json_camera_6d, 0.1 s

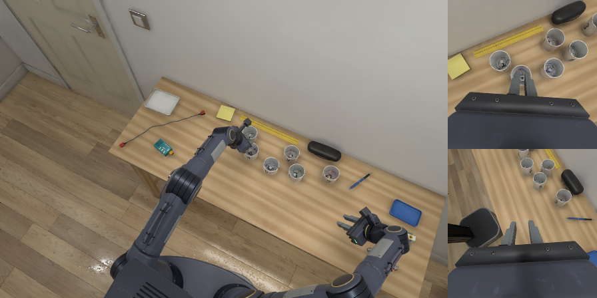R 434 262 1252, -39 -7 92, 73 -63 26, 26. L 108 -32 1502, 49 8 87, 53 76 -37, 9. Camera 1502, -4 -42 -91
{"right": {"position": [0.434, 0.262, 1.252], "rotation": [-0.561, -0.773, -0.295, 0.730, -0.631, 0.264], "gripper": 0.026}, "left": {"position": [0.108, -0.032, 1.502], "rotation": [0.690, -0.645, -0.329, 0.532, 0.760, -0.374], "gripper": 0.009}}

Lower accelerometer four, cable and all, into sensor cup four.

{"right": {"position": [0.434, 0.262, 1.252], "rotation": [-0.562, -0.773, -0.295, 0.730, -0.631, 0.264], "gripper": 0.026}, "left": {"position": [0.112, -0.019, 1.534], "rotation": [0.713, -0.652, -0.259, 0.554, 0.749, -0.363], "gripper": 0.006}}
